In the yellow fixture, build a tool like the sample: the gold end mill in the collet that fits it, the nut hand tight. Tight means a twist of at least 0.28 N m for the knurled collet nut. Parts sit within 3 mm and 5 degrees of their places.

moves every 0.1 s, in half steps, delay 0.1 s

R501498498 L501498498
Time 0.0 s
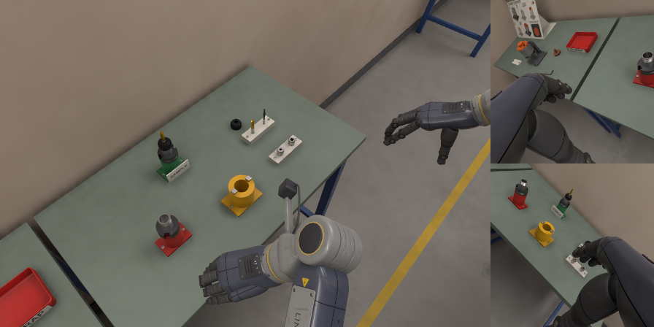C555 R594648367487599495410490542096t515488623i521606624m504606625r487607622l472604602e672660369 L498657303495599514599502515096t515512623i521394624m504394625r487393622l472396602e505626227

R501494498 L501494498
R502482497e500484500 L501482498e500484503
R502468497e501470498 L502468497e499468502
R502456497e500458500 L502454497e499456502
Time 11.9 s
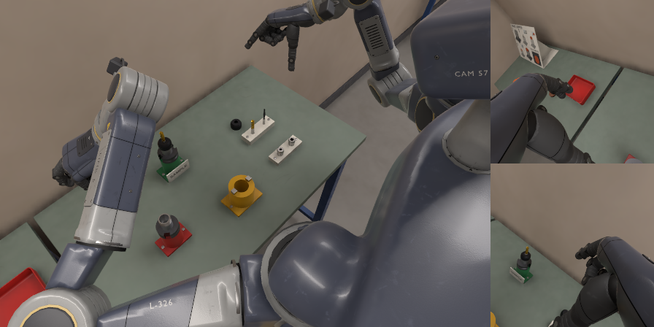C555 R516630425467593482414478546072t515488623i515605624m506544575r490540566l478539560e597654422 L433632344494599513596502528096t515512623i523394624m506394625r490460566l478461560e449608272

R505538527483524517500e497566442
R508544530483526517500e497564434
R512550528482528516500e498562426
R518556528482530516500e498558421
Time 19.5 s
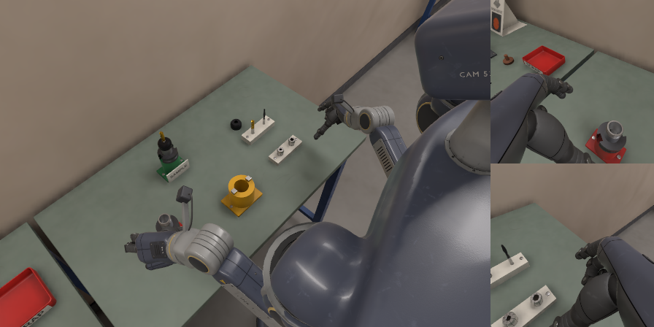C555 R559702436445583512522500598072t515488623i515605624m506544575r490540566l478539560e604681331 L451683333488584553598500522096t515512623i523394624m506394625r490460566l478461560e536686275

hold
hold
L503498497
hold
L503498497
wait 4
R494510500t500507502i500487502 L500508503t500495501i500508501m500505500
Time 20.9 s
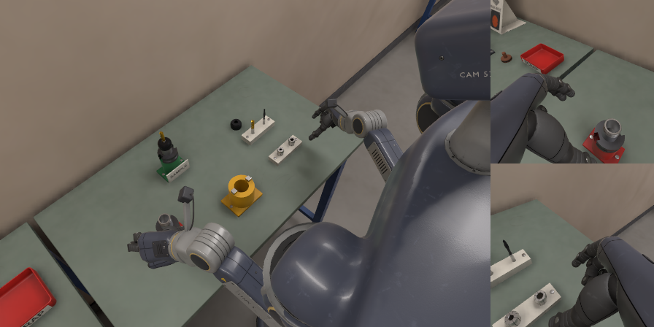C555 R555708437445583512521500598051t515500625i515588626m506544575r490540566l478539560e604682332 L451688336488584553597500523091t515507624i524403626m506399625r490460566l478461560e538685273

R469548506t500510500i500489500 L496536524t500494501i500503500m500502500r500499499
R476536505t500510500i500494500 L498528517t500499500i500500499m500502500r500499500
R484524502t500509500i500495500 L499518510t500494501i500501500m500503500r500500499
Rt500509500i500496500 L502508504t500501500i500498500r499500500
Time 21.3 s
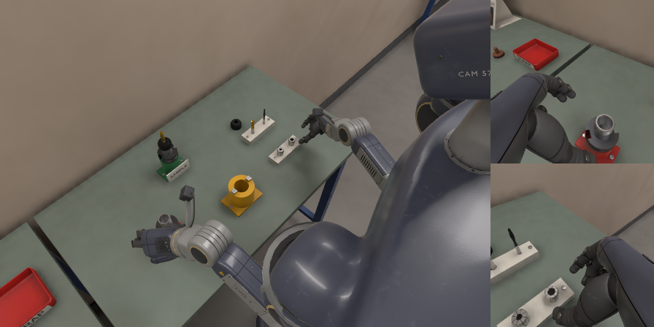C555 R548718438445582512522501598032t515513625i515577626m506544575r490540566l478539560e604683335 L449696341488584553597500523082t515501625i524405625m506403625r490460566l478461560e537685273

R500502497t500500499i500496499m500500499l500500499 Li500499500
Rt500505499i500491499m500500498r500501498l501501498
Rt500500499i500499500m501500500r500501500l501500500
Rt500506500i500496500m501500500l501500500 L500502500t500498500i500502500m500502500r501500500
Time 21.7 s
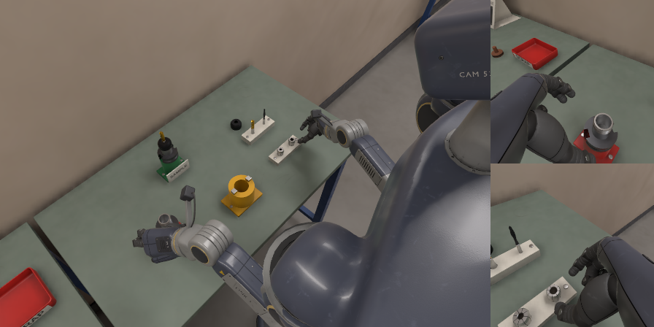C555 R548718438445582512522500598025t515517624i515570625m506544573r490540565l479539559e604683335 L450696341487584553597500523084t515502625i524404625m506404625r489460566l478461560e537685273

Rt500501500i500502500m500500501r500500501l500500501 L499510504t500495501i500504501m500503500
Rt500502500i500503500 L499520510t500499500i500502500m500502500
L496534518t500495500i500504500m500503500
L495546526t500486501i499507501m500507500r500500497l501499498
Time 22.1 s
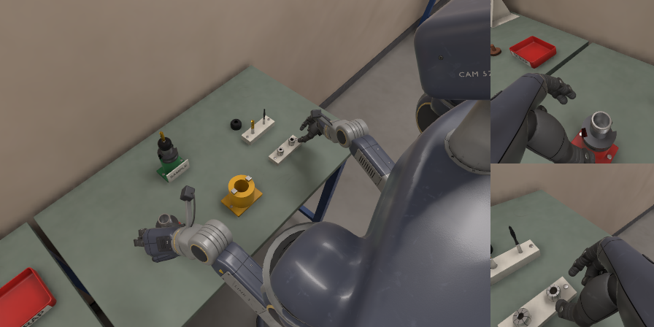C555 R548718438445582512522500598023t515520624i515573625m506543574r490540566l479539560e604683335 L449699343487584553597500523078t515500625i524407626m506406625r490460566l478461560e537685273

L495546526t500501500i500501500m500501500r499500500l501500500
L496542521500500500500t500505499i500497500m500497500r500500501
L498536520r500500502l500500501
L499530518
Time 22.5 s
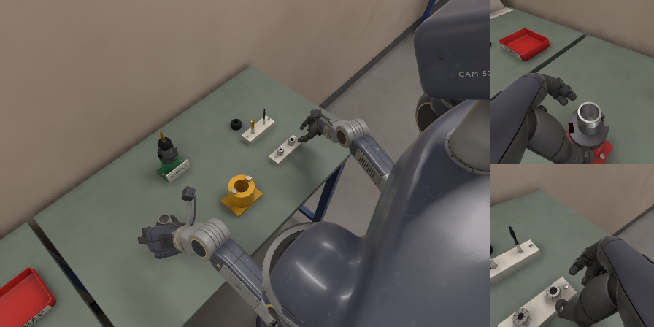C555 R548718438445582512522500598024t515520624i515574625m506543574r490540566l479539560e604683335 L448710349488584553597500523075t515498625i524408626m506407625r490460566l479461559e535686273

L498524514
L497518511
L500510506
hold
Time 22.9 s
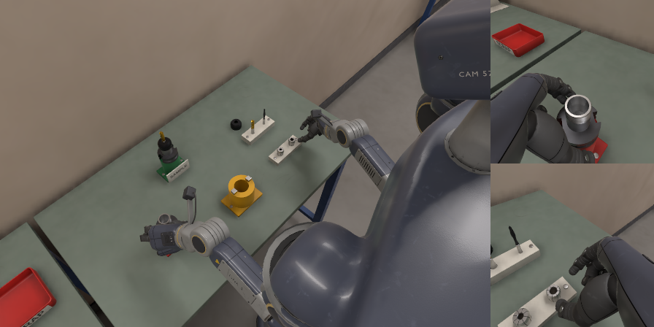C555 R548718438445582512522500598024t515520624i515574625m506543574r490540566l479539560e604683335 L447715352488584553597500523078t515500624i524407626m506406625r490460566l479461559e534686274

hold
Lt500496500i500502500m500504500
Lt500495500i500503500m500505500
Lm500505500
Lt500495500i500503500m500505500
Lt500496500i500503500m500505500
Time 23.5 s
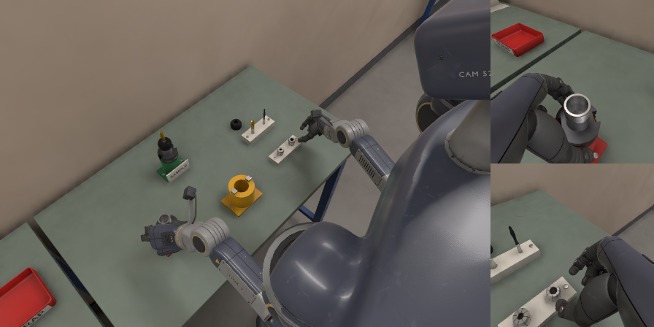C555 R548718438445582512522500598024t515520624i515574625m506543574r490540566l479539560e604683335 L447715352488584553597500523071t515496624i524409626m506410625r490460566l479461559e534686274

Lt500496500i500503500m500505500
Lt500496500i500503500m500505500
Lt500496500i500503500m500505500
Lt500501500i500503500m500501500
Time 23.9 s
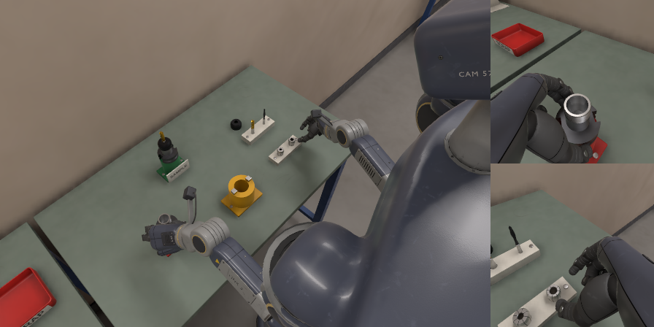C555 R548718438445582512522500598024t515520624i515574625m506543574r490540566l479539560e604683335 L447715352488584553597500523061t515491624i524413626m506417625r490460566l479461559e534686274

Li500504500
hold
Li500504500
Lt500493500i500502500m500503500
Lt501480498i499508499m500509498r500500497l500500498
Lt502468494i499514498m500515496
Lt502467494i499516498m500516496r500500497l501500497
Lt502466493i499518498m500518496r500500497
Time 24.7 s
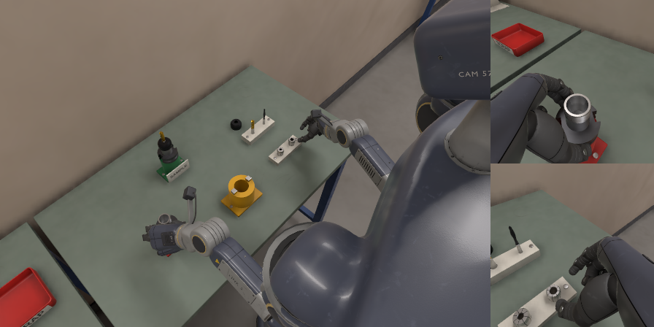C555 R548718438445582512522500598024t515520624i515574625m506543574r490540566l479539560e604683335 L447715352488584553597500523056t515489624i524418625m506418625r490460564l479461558e534686274

Lr500500497l501499498
Lm500518496r500500497l500500498
Li498518497r500500497l500500498
hold
R501500499 Lt503465492r500499497l500499498
R497508500t500504500i500496500m500500499l500500499 L501488499
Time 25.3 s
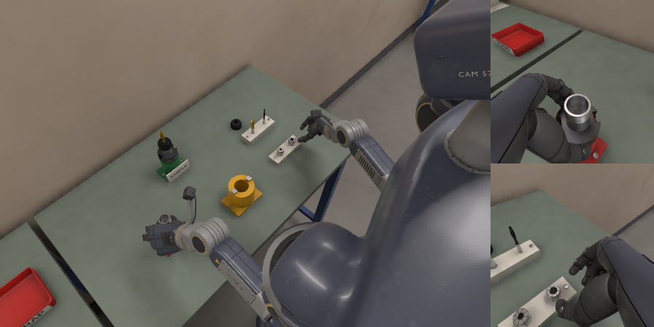C555 R548718438445582512522500598024t515520624i515574625m506543574r490540566l479539560e604683335 L447715352488584553597500523056t515489624i524418625m506419625r491460559l479460554e533686274

R492518503t500501500i500499500m500500501 L501478499
R487526505t500504500i500496500m500500499 L500460500r499499499l500499498
R485530505501498499500t500499500i500501500m500500501 L501444499
R486526503 L504432498
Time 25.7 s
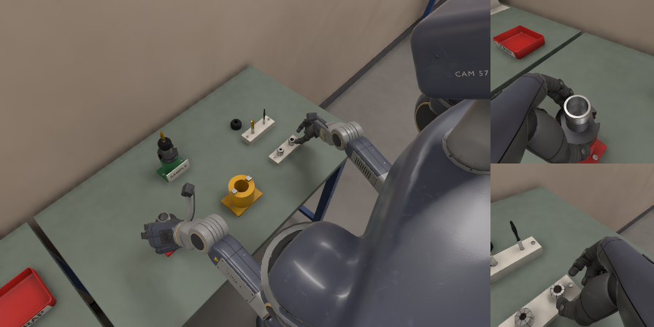C555 R545723439445583512521500598019t515523624i515571625m506543574r490540566l479539559e603683336 L447710352488584553597500523056t513489624i523418625m506419625r490459557l478459552e533686275

R487522502l500500501 L504422498t506465492r500498499
R490520502 L509422503500504500500
R490516502 L520432511500508500500
L542458526500518500500
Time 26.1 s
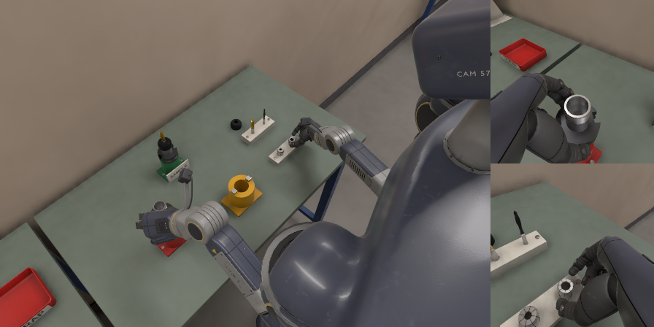C555 R542728440445583512521500598022t515521624i516573625m506543575r490540566l478539560e603684338 L448696353489584553598500521056t514489624i523418625m506419625r490457556l478459551e529687278

Rt500503500i500497500 L559480540501528501500
Rt500504500i500496500 L569492546501534501500
Ri500496500 L572492546501534501500
Rt499503500i499496500 L570492548500534500500
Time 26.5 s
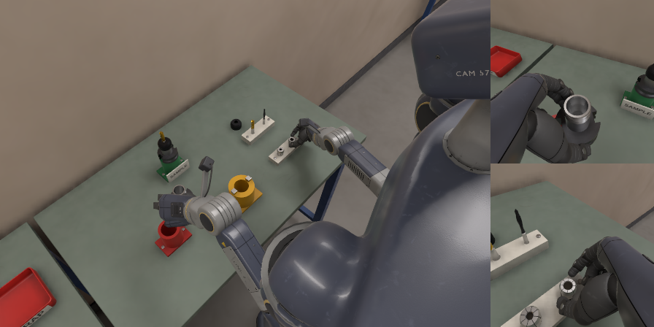C555 R541729440445583512521500598017t515524624i516570625m506543575r490540566l478539560e603684339 L461692362500584554600500499056t514489625i523418625m506419625r490457556l478459551e529687277

R501500499t499503500i499496500 L570494548501534499500
Rt500503500i500495500 L570494548501532499500
Rt500503500i500495500 L570494548500532500500
Rt500503500i500495500 L569492549501534501500
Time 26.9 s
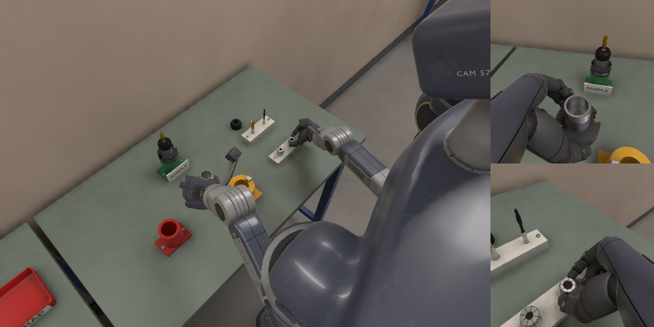C555 R541729440445583512521500598012t515527624i515565626m506543575r490540566l478539560e603684339 L477692373514584552597500474056t514489625i523418625m506419625r490457556l478459551e528687277

Rt500502500i500497499 L569494546503534500500
Rt501507498i501492497m500500498r500500498l501500498 L563494541501530499500
R501496499t501513497i502488496m500500497r500500497 L552494536500524500500
R501486499t501514496i502488496m500500497l501500497 L536498523500518500500
